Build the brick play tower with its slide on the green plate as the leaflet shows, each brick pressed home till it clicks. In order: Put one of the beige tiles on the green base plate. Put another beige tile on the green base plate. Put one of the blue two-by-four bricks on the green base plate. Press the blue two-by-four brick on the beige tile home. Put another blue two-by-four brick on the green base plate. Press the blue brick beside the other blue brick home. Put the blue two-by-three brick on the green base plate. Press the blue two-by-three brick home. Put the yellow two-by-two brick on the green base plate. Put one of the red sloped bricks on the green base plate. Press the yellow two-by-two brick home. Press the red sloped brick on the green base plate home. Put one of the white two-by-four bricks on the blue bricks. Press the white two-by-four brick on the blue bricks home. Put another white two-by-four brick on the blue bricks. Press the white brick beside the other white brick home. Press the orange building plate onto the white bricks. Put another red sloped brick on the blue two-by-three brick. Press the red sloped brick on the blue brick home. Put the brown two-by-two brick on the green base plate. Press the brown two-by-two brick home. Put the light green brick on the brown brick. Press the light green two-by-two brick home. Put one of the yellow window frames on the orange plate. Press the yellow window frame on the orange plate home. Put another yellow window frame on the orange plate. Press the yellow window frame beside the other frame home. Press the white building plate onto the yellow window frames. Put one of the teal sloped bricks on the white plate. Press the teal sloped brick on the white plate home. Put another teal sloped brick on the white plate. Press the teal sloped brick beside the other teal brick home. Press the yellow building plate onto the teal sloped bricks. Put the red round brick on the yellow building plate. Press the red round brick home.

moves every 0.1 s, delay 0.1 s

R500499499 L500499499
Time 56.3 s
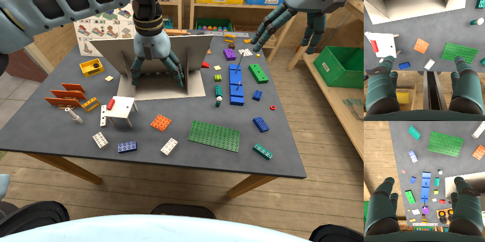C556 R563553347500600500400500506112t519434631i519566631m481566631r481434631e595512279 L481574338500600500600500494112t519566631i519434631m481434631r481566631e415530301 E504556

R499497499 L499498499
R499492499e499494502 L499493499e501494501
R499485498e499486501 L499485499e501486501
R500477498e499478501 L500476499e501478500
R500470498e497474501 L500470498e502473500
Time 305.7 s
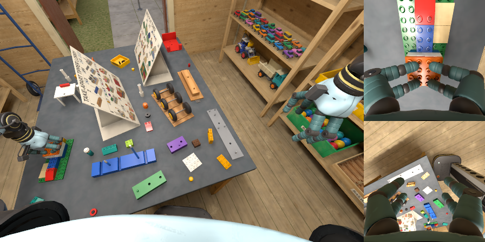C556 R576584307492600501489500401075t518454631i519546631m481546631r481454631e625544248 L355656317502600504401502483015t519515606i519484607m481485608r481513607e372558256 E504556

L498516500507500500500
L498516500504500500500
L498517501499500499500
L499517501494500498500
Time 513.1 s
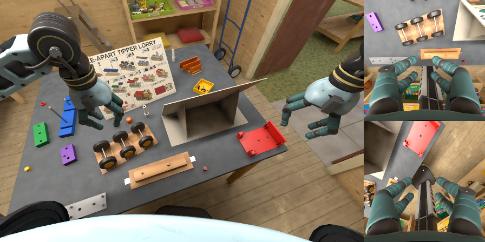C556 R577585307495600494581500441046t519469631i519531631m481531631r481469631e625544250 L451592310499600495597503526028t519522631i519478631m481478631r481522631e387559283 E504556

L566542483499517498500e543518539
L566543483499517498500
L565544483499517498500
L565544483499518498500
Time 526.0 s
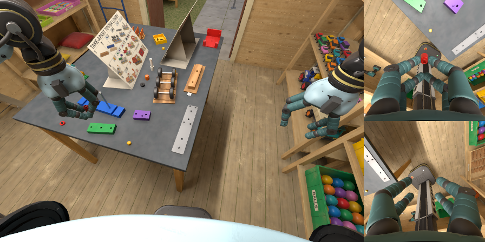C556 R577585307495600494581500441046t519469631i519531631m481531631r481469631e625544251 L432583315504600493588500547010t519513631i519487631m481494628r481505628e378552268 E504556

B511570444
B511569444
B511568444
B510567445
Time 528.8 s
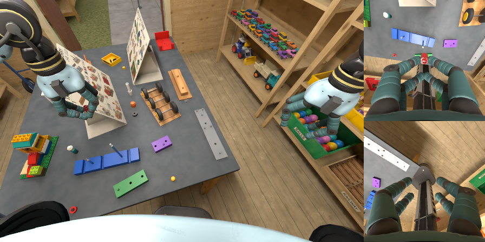C556 R577585307495600494581500441046t519469631i519531631m481531631r481469631e626544250 L432583314504600493588500547010t519513631i519487631m481494628r481505628e378552267 E504556

L473511501500495500500
L457518503500488500500
L446522504500482500500
L437526504500476500500
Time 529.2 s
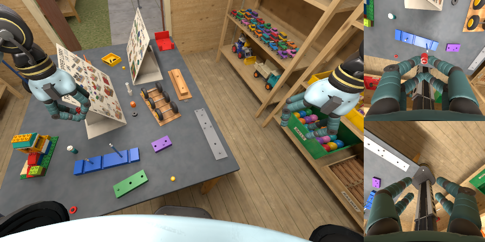C556 R577585306495600494581500441046t519469631i519531631m481531631r481469631e626544250 L420589316505600493583500556010t519513631i519487631m481494628r481505628e375550258 E504556

L431528505500472501500
L428530506500470501500
L427530506500470501500
L427530505500470501500
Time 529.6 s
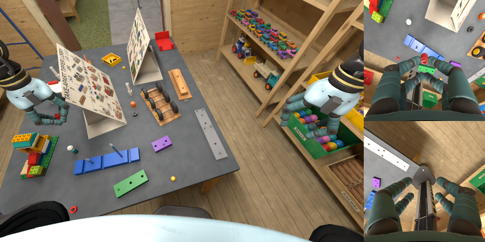C556 R577585307495600494581500441046t519469631i519531631m481531631r481469631e626544251 L397599318508600494560500580010t519513631i519487631m481494628r481505628e373547247 E504556

L426530505500470501500
L426531505500469501500
L427531506500469501500
L427531506500469501500
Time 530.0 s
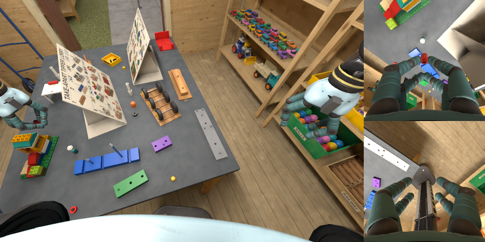C556 R577585307495600494581500441046t519469631i519531631m481531631r481469631e626544251 L372609320510599496528501596010t519513631i519487631m481494628r481505628e373547246 E504556

L428530506500470501500
L434528505500472501500
L441525505500475502500
L452521504501482502500
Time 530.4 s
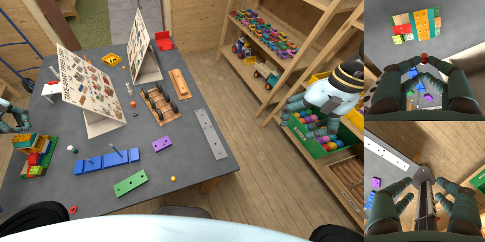C556 R577585307495600494581500441046t519469631i519531631m481531631r481469631e626544250 L349619321511599499495502600010t519513631i519487631m481494628r481505628e374552253 E504556

L462516503501489502500
L477510502501494501500
hold
hold
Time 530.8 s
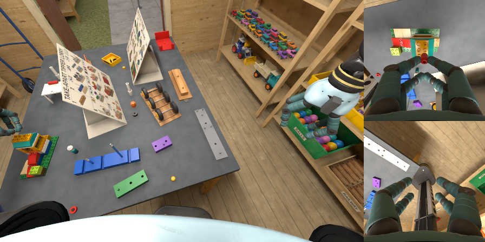C556 R577585307495600494581500441046t519469631i519531631m481531631r481469631e626544250 L339623322510599500485501599010t519513631i519487631m481494628r481505628e375556259 E504556

hold
hold
hold
hold
hold
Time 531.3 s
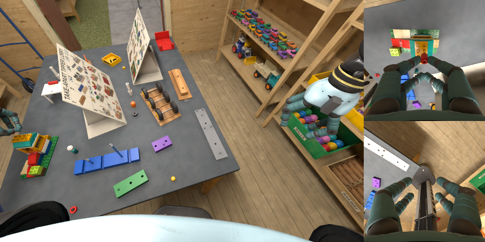C556 R577585307495600494581500441046t519469631i519531631m481531631r481469631e626544250 L339623322510600501485501599010t519513631i519487631m481494628r481505628e375556259 E504556

L502498499
hold
hold
L502499499
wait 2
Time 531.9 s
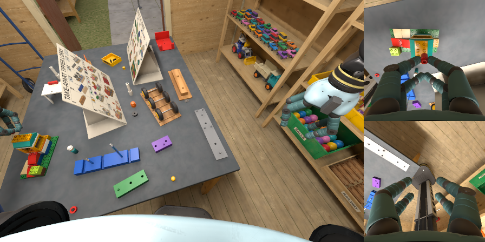C556 R577585307495600494581500441046t519469631i519531631m481531631r481469631e626544250 L339623322510600501485501599010t519513631i519487631m481494628r481505628e375556259 E504556

hold
L500502498
L499505498
L499509498
L499511499
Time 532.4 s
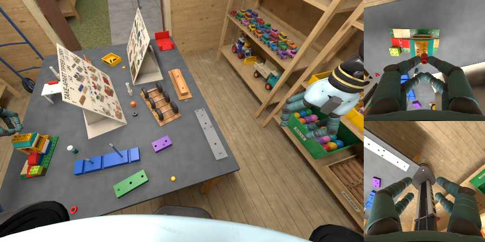C556 R577585307495600494581500441046t519469631i519531631m481531631r481469631e626544250 L339624322510600501485501599010t519513631i519487631m481494628r481505628e375556259 E504556

L500511499499500501500
L500509499
L501505499
L501502499
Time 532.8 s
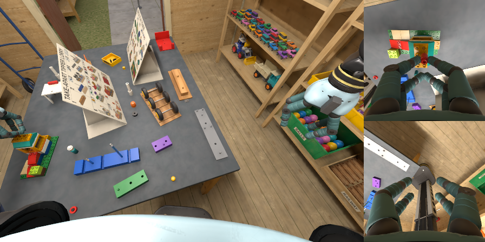C556 R577585307495600494581500441046t519469631i519531631m481531631r481469631e626544250 L339628322509600500485502599010t519513631i519487631m481494628r481505628e376558260 E504556

hold
hold
hold
L502499499
L502500499
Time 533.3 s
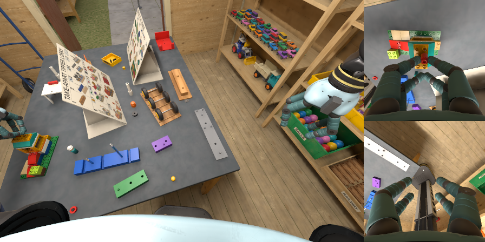C556 R577585307495600494581500441046t519469631i519531631m481531631r481469631e626544250 L339629322509600500485502599010t519513631i519487631m481494628r481505628e376558260 E504556

L502502499
L501502499
L501502499
hold
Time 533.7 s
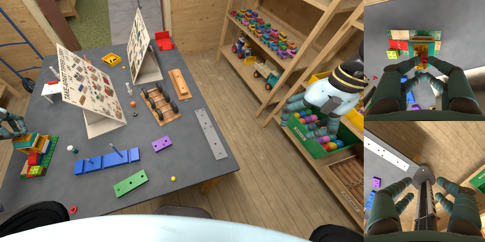C556 R577585307495600494581500441046t519469631i519531631m481531631r481469631e626544250 L339630322509600500485502599010t519513631i519487631m481494628r481505628e376558260 E504556

hold
L501500499
hold
hold
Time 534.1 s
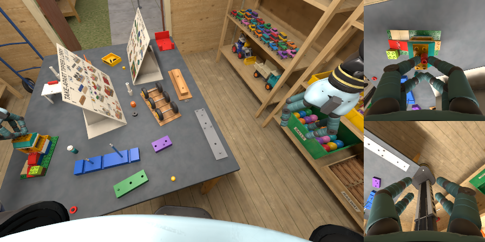C556 R577585307495600494581500441046t519469631i519531631m481531631r481469631e626544250 L339630322509600500485502599009t519513631i519487631m481494628r481505628e376558260 E504556

hold
L500497499
L499496499
hold
L500499498
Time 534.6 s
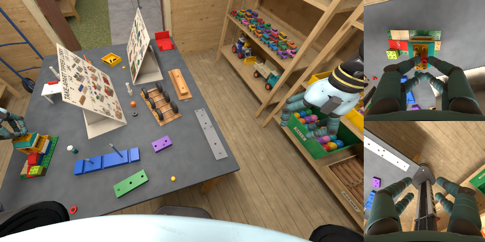C556 R577585307495600494581500441046t519469631i519531631m481531631r481469631e626544250 L339629322509600500485502599010t519513631i519487631m481494628r481505628e376558260 E504556

hold
L501501499
L501501499
hold
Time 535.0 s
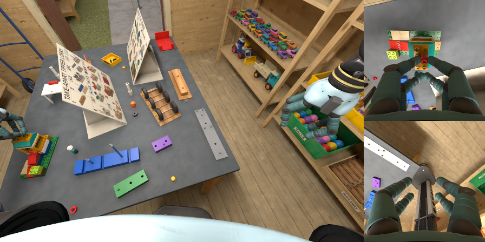C556 R577585307495600494581500441046t519469631i519531631m481531631r481469631e626544250 L339630322509600500485502599010t519513631i519487631m481494628r481505628e376558261 E504556

hold
Lt500490496i500518492m500510495r500489495
Lt500496499i500506498m500503499r500496499
Lt500501500i500499500m500499500r500501500
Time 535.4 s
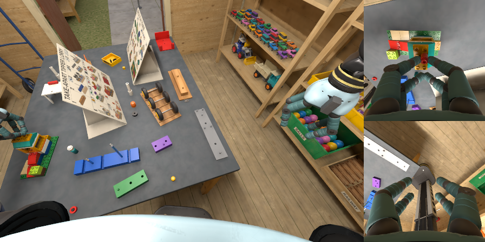C556 R577585307495600494581500441046t519469631i519531631m481531631r481469631e626544250 L338630322509600500485502599010t519513631i519487631m481494628r481506628e376558261 E504556

Lt500503500i500497500m500497500r500503500
Lt500505500i500495500m500495500r500505500
Lt500506500i500494500m500491501r500509501
Li500496500m500491502r500510502
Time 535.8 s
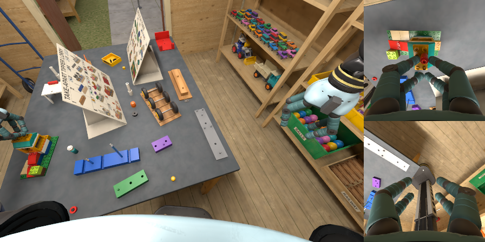C556 R577585307495600494581500441046t519469631i519531631m481531631r481469631e626544250 L339630322509600500485502599018t519517631i519483631m481490628r481509629e376558260 E504556

Lt500502500m500492502r500508502
L501498499r500506502
L501494499m500497501
L501489499m500498501
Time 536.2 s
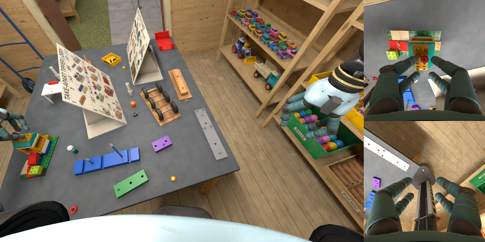C556 R577585307495600494581500441046t519469631i519531631m481531631r481469631e626544250 L339630322509600500485502599024t519520631i519480631m481482630r481518631e376558260 E504556

L501485499r500501500
L501485499
L501488498
L501491497t500495500i500505500m500505500r500495500
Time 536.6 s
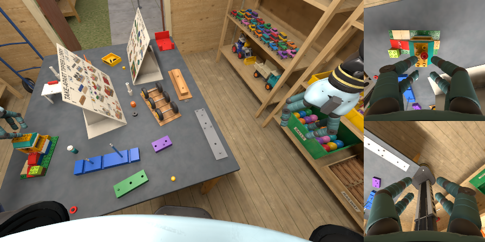C556 R577585307495600494581500441046t519469631i519531631m481531631r481469631e626544250 L339625322509600500485502599024t519520631i519480631m481480631r481520631e376556259 E504556

hold
L502497498t500495500i500505500m500505500r500495500
Lt500495500i500505500m500505500r500495500
Lt500495500i500505500m500505500r500495500
